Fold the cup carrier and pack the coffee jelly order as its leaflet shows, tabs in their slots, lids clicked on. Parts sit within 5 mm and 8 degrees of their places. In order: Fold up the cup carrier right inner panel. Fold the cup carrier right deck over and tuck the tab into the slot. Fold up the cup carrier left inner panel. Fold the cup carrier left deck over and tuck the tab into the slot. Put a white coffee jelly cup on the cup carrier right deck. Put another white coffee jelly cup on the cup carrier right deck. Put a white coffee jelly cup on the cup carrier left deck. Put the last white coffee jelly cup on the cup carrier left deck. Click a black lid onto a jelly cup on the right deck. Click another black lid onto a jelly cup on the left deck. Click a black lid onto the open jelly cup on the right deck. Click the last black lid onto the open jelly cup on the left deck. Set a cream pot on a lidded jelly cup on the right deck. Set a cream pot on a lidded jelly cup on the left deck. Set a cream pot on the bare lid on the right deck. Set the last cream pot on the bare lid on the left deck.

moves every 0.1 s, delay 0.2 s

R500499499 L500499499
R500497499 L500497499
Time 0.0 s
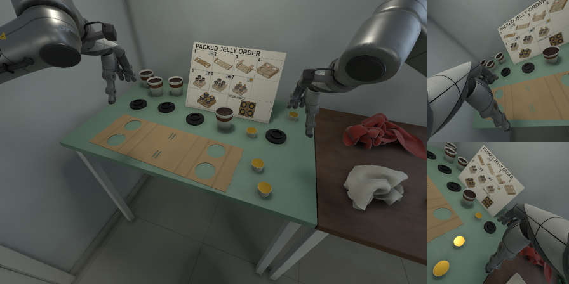C544 R557577352500600500502500600104t509490633i525612635m507613635r489613631e634555297 L438564369500600500498500400104t509510633i525388635m506387635r489387631e365545299 E501544

R500492499e499494501 L500492499e502494502
R500485499e499487501 L500485499e500488501
R500479498e499481501 L500479498e500482501
R500475498e499478501 L500475498e502478502
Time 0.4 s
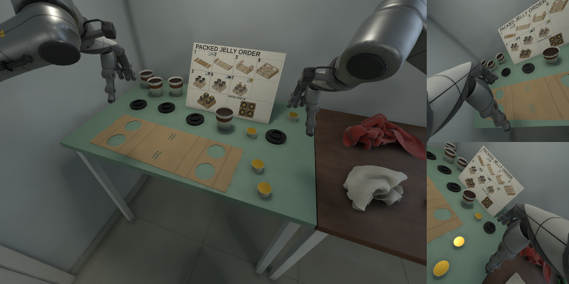C544 R557577352500600500502500600104t509490633i525612635m507613635r489613631e634555296 L437564369500600500498500400104t509510633i525388635m506387635r489387631e365545299 E501544

R500475499e499479502 L500475499e502479503
R500476499e499480502 L500476499e501480502
R500478499e499480501 L500478499e501480502
R500479499e500480501 L500479499e501481502
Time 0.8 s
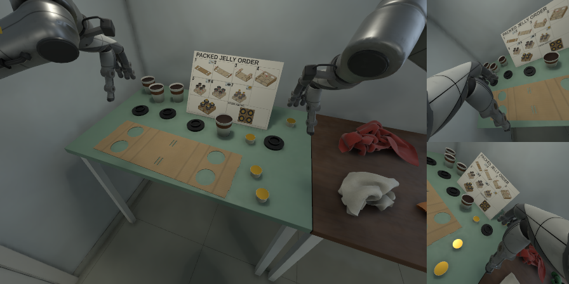C544 R557575352500600500502500600104t509490633i525612635m507613635r489613631e633555297 L438563369500600500498500400104t509510633i525388635m506387635r489387631e366546299 E501544

R500480499e499481501 L501480498e501481502
R500478499e499480501 L500478498e501479501
R500479499e499480501 L500479499e502480502
R500479498e499481501 L500479499e501482502
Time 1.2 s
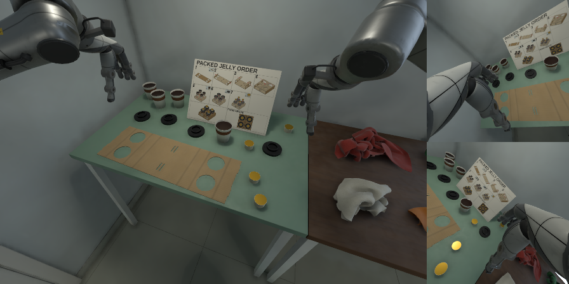C544 R557576352500600500502500600104t509490633i525612635m507613635r489613631e633554297 L438563369500600500498500400104t509510633i525388635m506387635r489387631e366544299 E501544

R500478498e499481501 L500478499e501481502
R500478499e499480501 L500478498e500479501
R500482499e500481500 L500482498e500481501
R500488499e500486500 L500488499e500487501
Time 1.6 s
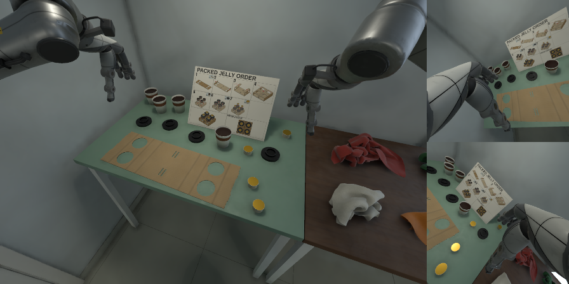C544 R557576352500600500502500600104t509490633i525612635m507613635r489613631e633556297 L438563369500600500498500400104t509510633i525388635m506387635r489387631e366546299 E501544

R500494499 L500494499
hold
hold
hold
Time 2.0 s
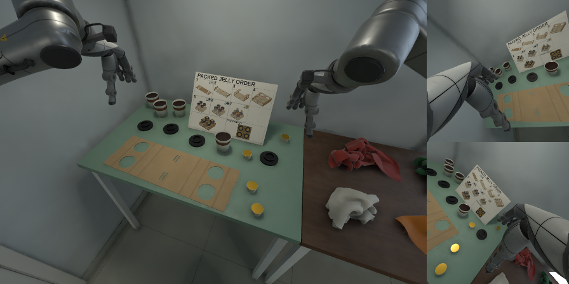C544 R557577352500600500502500600104t509490633i525612635m507613635r489613631e634555297 L438565369500600500498500400104t509510633i525388635m506387635r489387631e365545299 E501544

hold
B500501499
B504506492
L500499499 B512515478
B521525462
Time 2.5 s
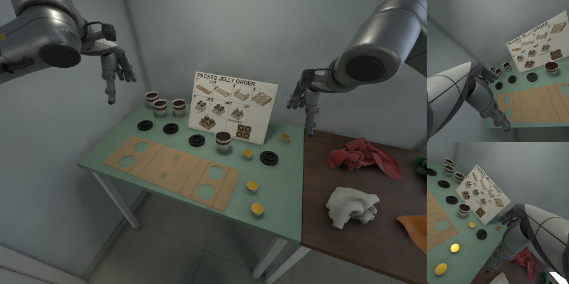C544 R557577352500600500502500600104t509490633i525612635m507613635r489613631e633555296 L437564369500600500498500400104t509510633i525388635m506387635r489387631e365545300 E501544

B529534449
B534541440
B538544434
B540545431
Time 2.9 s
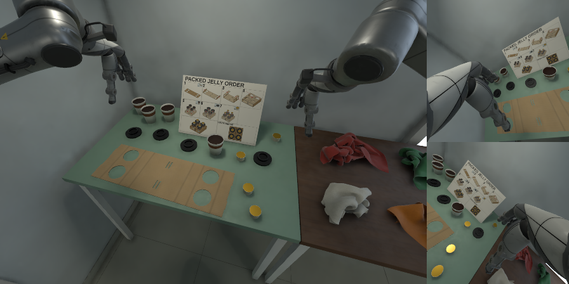C544 R557577353500600500502500600104t509490633i525612635m507613635r489613631e632555296 L437565370500600500498500400104t509510633i525388635m506387635r489387631e365546305 E501544

B539545432
B535541438
B530535446
R502499497 B522527459
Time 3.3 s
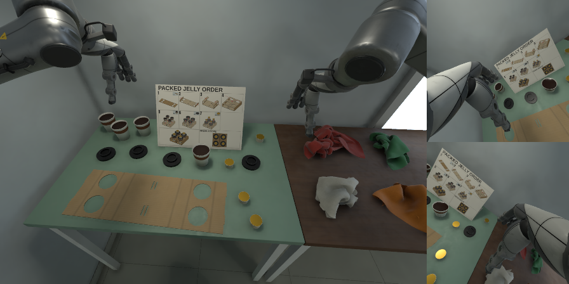C544 R557577352500600500502500600104t509490633i525612635m507613635r489613631e634555295 L438565369500600500498500400104t509510633i525388635m506387635r489387631e366545303 E501544

B513517475
B505507490
hold
hold
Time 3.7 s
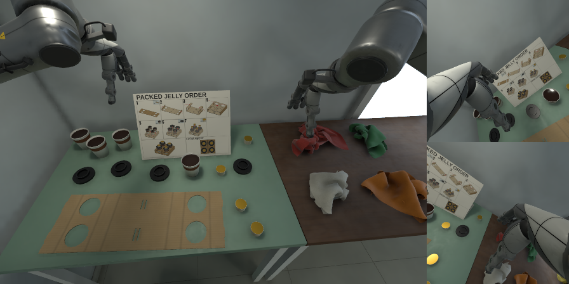C544 R558577351500600500502500600104t509490633i525612635m507613635r489613631e635555294 L438565368500600499498499400104t509510633i525388635m506387635r489387631e366545297 E501544

hold
hold
hold
hold
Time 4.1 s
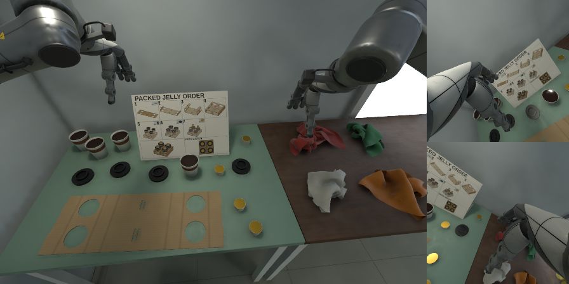C544 R557577352500600500502500600104t509490633i525612635m507613635r489613631e633555297 L437564369500600500498500400104t509510633i525388635m506387635r489387631e365545299 E501544

hold
hold
hold
E503501
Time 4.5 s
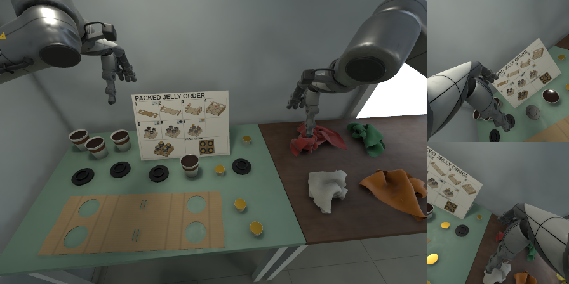C544 R557577352500600500502500600104t509490633i525612635m507613635r489613631e634555296 L438564369500600500498500400104t509510633i525388635m506387635r489387631e365545299 E501544

E521510
E550524
E579538
E593544
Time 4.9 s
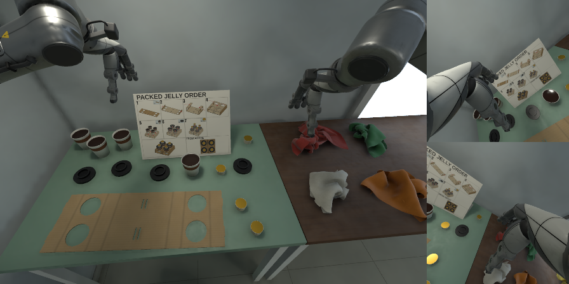C545 R563577349500600500507500600104t509490633i525612635m507613635r489613631e637555290 L444564372500600500493500400104t509510633i525388635m506387635r489387631e369545305 E504545

E585540
E557527
hold
hold
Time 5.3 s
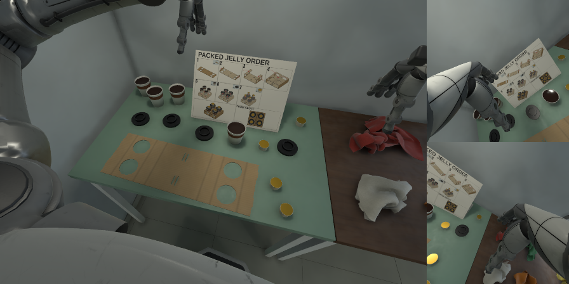C555 R601573321500600500542500591104t509490633i525612635m507613635r489613631e649551240 L498561384500600500458500409104t509510633i525388635m506387635r489387631e404542349 E525555

hold
hold
hold
hold
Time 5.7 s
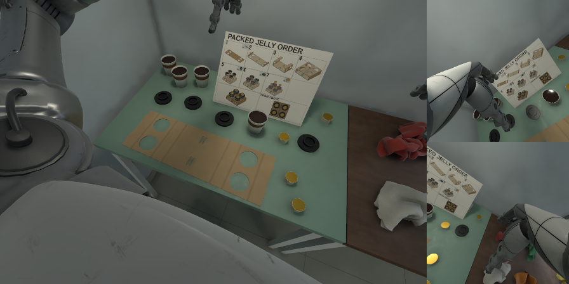C557 R607573315500600500547500588104t509490633i525612635m507613635r489613631e649551230 L508560385500600500452500412104t509510633i525388635m506387635r489387631e412541355 E528557

hold
Li499500500m500505500r500501500
Li496500500m499530495r499519501
Li493500500m499557473r499551488
Li493500500m500556454r500567456
Lm501534452r501548446
Lm501511471r502520457
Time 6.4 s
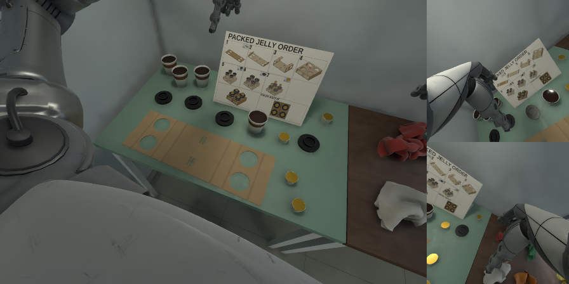C557 R607573315500600500547500588104t509490633i525612635m507613635r489613631e649551230 L508560385500600500452500412084t509510633i520388635m506432621r488423627e412541355 E528557

hold
Lm500500497r501501493
Lm500500498r500499495
hold
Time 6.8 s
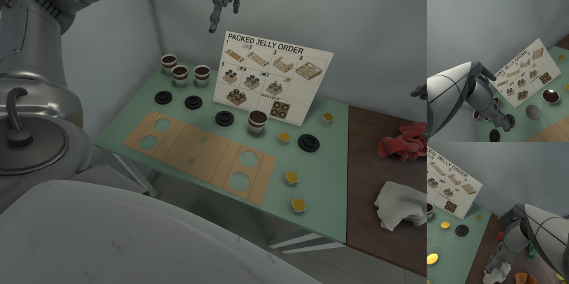C557 R607573315500600500547500588104t509490633i525612635m507613635r489613631e649551230 L508560385500600500452500412074t509510633i517388634m506453582r489458576e412541355 E528557

hold
Rm500499500
Ri497500500m499484499r500491501
Ri494500500m498457486r499460495
Ri493500499m499441461r500434467
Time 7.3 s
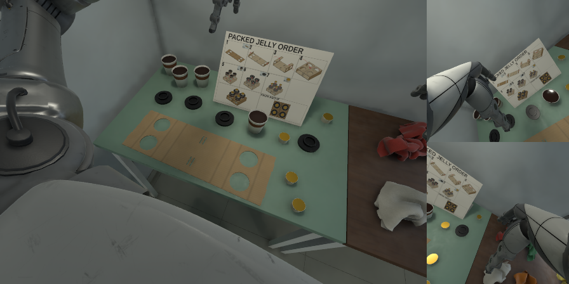C557 R607573315500600500547500588104t509490633i525612635m507613635r489613631e649551230 L508560385500600500452500412074t509510633i517388634m507453580r489457572e412541355 E528557

Ri494500499m501453449r500443446
Rm502477460r502471450
Rm501494481
Rm501499494r501499492
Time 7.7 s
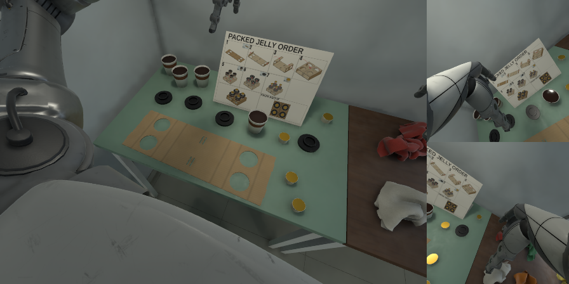C557 R607573314500600500547500588075t509490633i517612634m506549591r488544590e649551230 L508560385500600500452500412074t509510633i517388634m507453580r489457572e412541355 E528557

Rm500500498r500500495
hold
Rr500501497
hold
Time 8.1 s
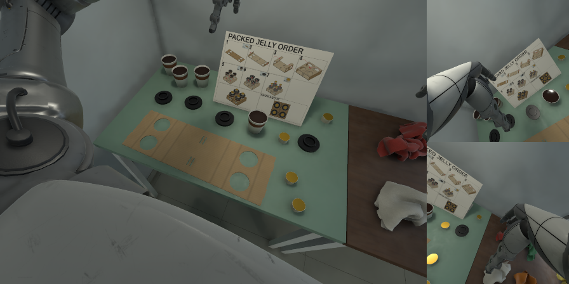C557 R607573315500600500547500588073t509490633i516612634m507547580r489543574e649551230 L508560385500600500452500412074t509510633i517388634m507453580r489457572e412541355 E528557

R497500498500500501500
R492503498499500504500
R485507497498499508500e500502501
R478511495497499513500e500502499
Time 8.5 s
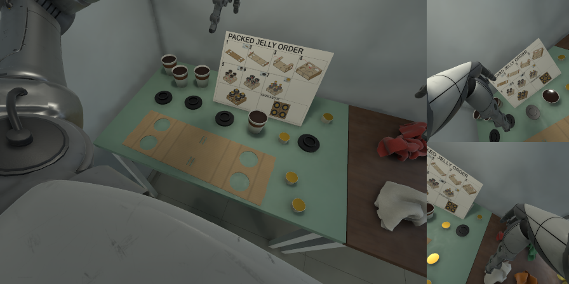C557 R605574314497600499547502588074t509490633i516612634m507547580r489544571e649552231 L508560385500600500452500412074t509510633i517388634m507453580r489457572e412541355 E528557

R469513493496500518500e500506500
R461513491495501523500e498509503
R454511488493502528500e498509502
R448507486490504533500e498510502
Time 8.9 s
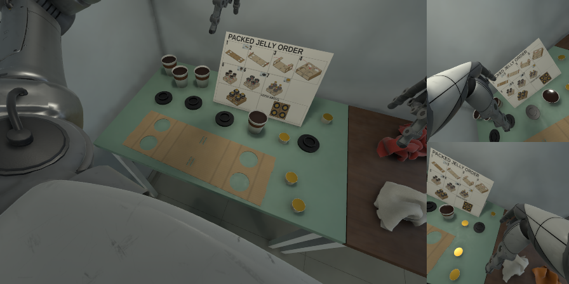C557 R591579312472596493545519587074t509490633i516612634m507547580r489544571e649553231 L508560385500600500452500412074t509510633i517388634m507453580r489457572e412541355 E528557

R444502484486507537500e499511501
R443494484482509541500e498513502
R446485485478513544500e498515500
R451477490473517546500e498516499
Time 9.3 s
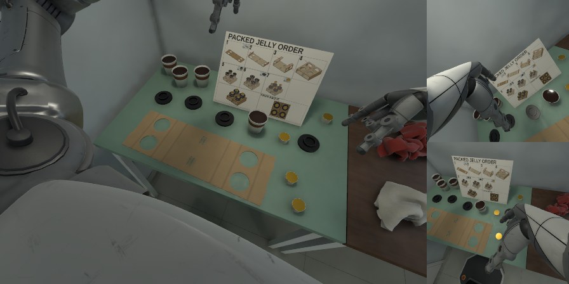C557 R569580306433572484535551579074t509490633i516612634m507547580r489544571e649556231 L508560385500600500452500412074t509510633i517388634m507453580r489457572e412541355 E528557

R459471497467520547500e497518500
R470467507461522547500e497518500
R483469519455524547500e497519499
R496476531450525546500e497520498
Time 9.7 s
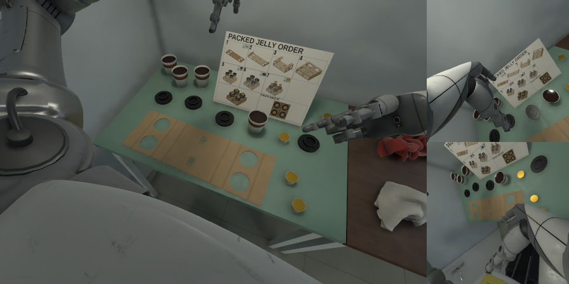C557 R546564305400498494496594533074t509490633i516612634m507547580r489544571e648563231 L508560385500600500452500412074t509510633i517388634m507453580r489457572e412541355 E528557

R506486541445526545500e496521499
R512497548443526544500e495522500
R511507551444526543500e492526505
R505518549445524541500e489529511
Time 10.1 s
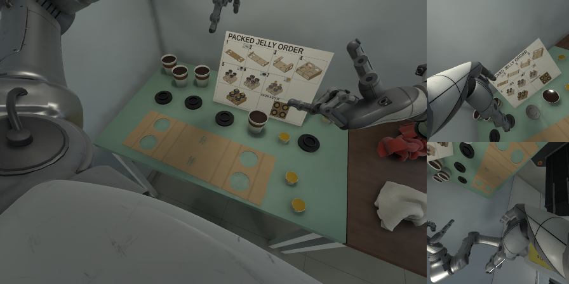C557 R548556321421456543444580479074t509490633i516612634m507547580r489544571e647568231 L508560385500600500452500412074t509510633i517388634m507453580r489457572e412541355 E528557

R499533542444522537500e488529512
R494549532442519532500e487528512
R488562518443516528500e486528511
R482570504444514524500e487525510
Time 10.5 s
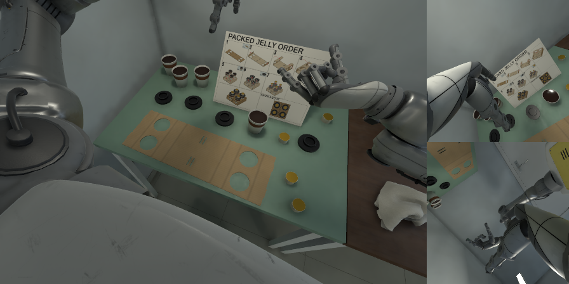C557 R551567344466484593406507466074t509490633i516612634m507547580r489544571e643578235 L508560385500600500452500412074t509510633i517388634m507453580r489457572e412541355 E528557

R476572490445511519500e487521510
R471570476447508515500e487518510
R470563467451506511500e489516509
R471554461457503507500e490512509
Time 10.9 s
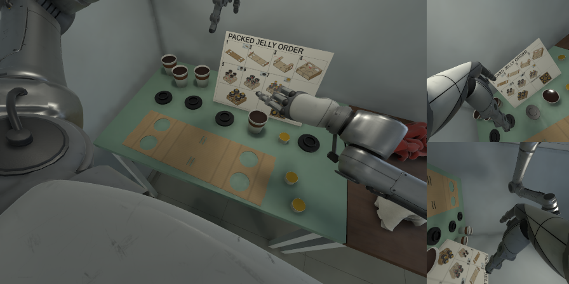C557 R543600344477552582409459500074t509490633i516612634m507547580r489544571e638589240 L508560385500600500452500412074t509510633i517388634m507453580r489457572e412541355 E528557

R474544459462501504500e491509509
R478535460468501503500e493506508
R482526464474500501500e495504507
R486518471480499500500e495503507
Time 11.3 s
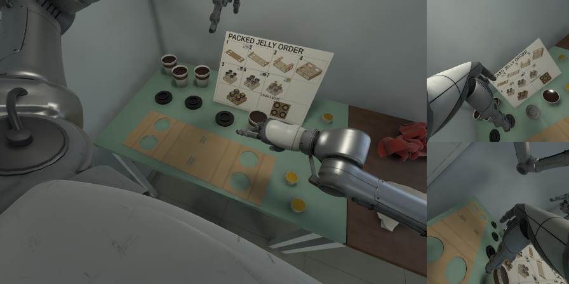C557 R531625326473588539414460531074t509490633i516612634m507547580r489544571e633596242 L508560385500600500452500412074t509510633i517388634m507453580r489457572e412541355 E528557

R490510479486499500500e497501505
R495505488492499500500
hold
R500499498
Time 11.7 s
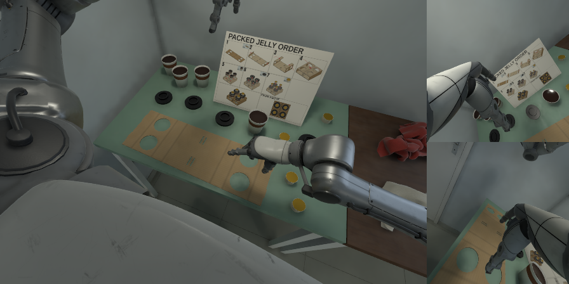C557 R526632314472595514414468540074t509490633i516612634m507547580r489544571e630599244 L508560385500600500452500412074t509510633i517388634m507453580r489457572e412541355 E528557

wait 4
R500499498
hold
hold
hold
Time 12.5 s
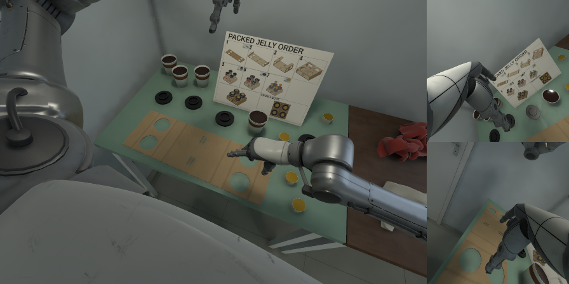C557 R526632314472595513414469540074t509490633i516612634m507547580r489544571e630598244 L508560385500600500452500412074t509510633i517388634m507453580r489457572e412541355 E528557

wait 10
R504507492 L495511494500504500500
R509516484t500504501i500493502 L490524490500508500500
R513526476t501507501i500490502 L485533487500511500500
R515533470t501510500i500489501 L483537486500514500500t500497501i499503501
R517536468t502510500i500490500 L482540486500516500500
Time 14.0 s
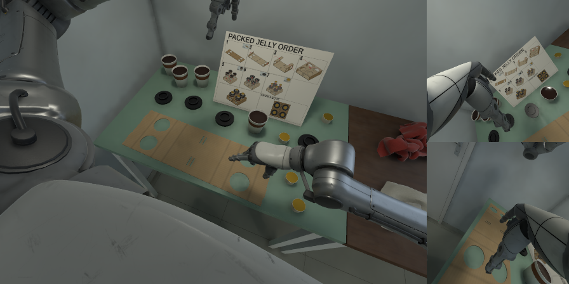C557 R527636310472595513414469540072t509490633i516611634m507547580r489544571e631600240 L506566383500600500447500415074t509510633i517388634m507453580r489457572e407543353 E528557

R517535470t502510500i500491498 L482541486500518500500i500506501
R514530475500501500500t502510497i500490495 L483541486500519500500t501496500
R511524481t502511494i500490492 L483539486499519500500i500505500
R506520489500500499500t502510491i500490490 L484537487499518499500t501497500i500504500
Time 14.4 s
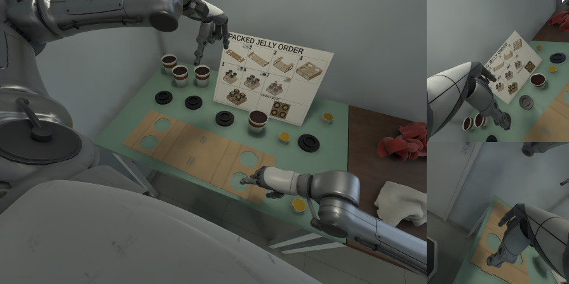C557 R535653297472595513414469541050t511504634i516595635m507547580r489544571e635603220 L497585377499600500426500433068t509507634i516393635m507453580r489457572e391549342 E528557

R502517496t501505494i500496495 L484537488500518499500t501496500i500505500
R500510499t501504495i500497496 L484536488500519500500t501496500i500505500
Rt501503496 L485535488500519500500t501495500i500505500
Rt500503500i500497499 L486534488500518500500t501493500i500505500
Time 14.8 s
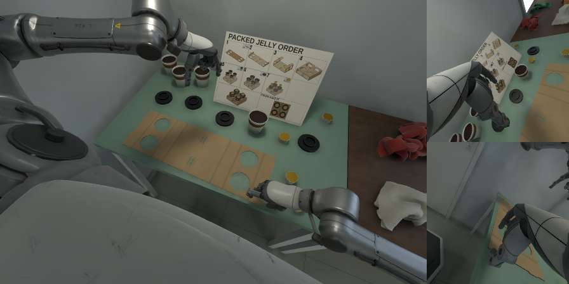C557 R538661293472595513414469541034t514516625i516584625m507547580r489544571e634604217 L491602372500600500410500456060t510502634i516399635m507453580r489457572e382550334 E528557

Rt500511501i501488498m500500498r500500498 L485535487500518500500t501495500i500505499
Rt500500501i500500499m500500501r500499500 L485535487500519500500t501493498i500505497
Rt500499498i500503500m500500501r500500501 L484535487499519500500i500506495
Rm500500501r500500501 L484536487499519500500t502494495i500505495
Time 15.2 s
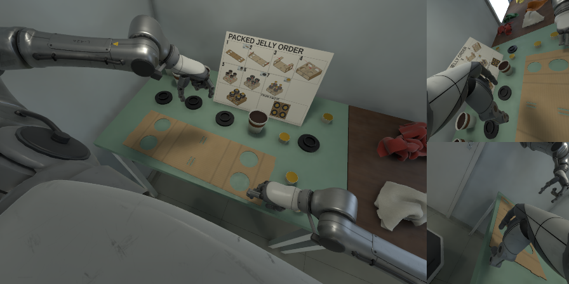C557 R538661293472595513414469541028t514520624i517580624m507547580r489544571e634604217 L485616367500600501402500480051t511496634i516405635m507453580r489457572e379551331 E528557

L484538487500519501500t502494494i500505495
L484539486500519501500t502493493i500505495
L483541486500519500500i500505495
L482543485500518500500t501496496i500504496
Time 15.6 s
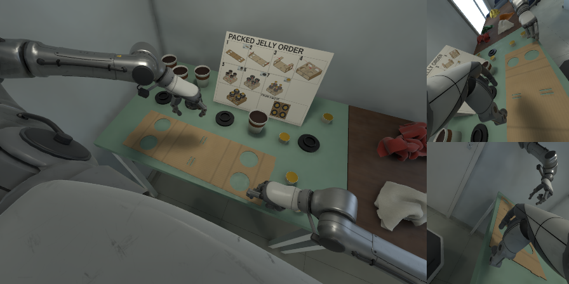C557 R538661293473595513414469541030t514519622i517582623m507547580r489543571e634604217 L477635361500600500401500512038t513487628i517413628m507453580r489457572e379556330 E528557

L482542485500516500500t501498497e503520500
L484537487501513501500t500499500i500501500e503517500
L488529491501509501500t500495502i501507499m500500499r500500498
L493523494500505501500t500501501i500500499m501500500r500500499
